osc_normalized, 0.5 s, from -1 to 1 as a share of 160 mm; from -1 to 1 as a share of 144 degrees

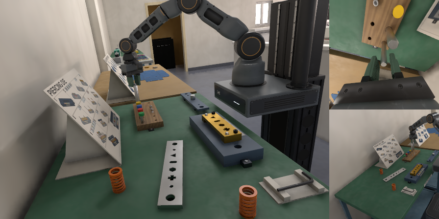R 565 -200 140, 0 0 -100, 87 50 0, 28. Base. Camera 592 870 371, -14 -93 -34, -98 19 -11

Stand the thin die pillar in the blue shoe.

[-0.005, 0.003, -0.251, 0.000, 0.000, 0.000, 0.41, 0.000, 0.000, 0.000]
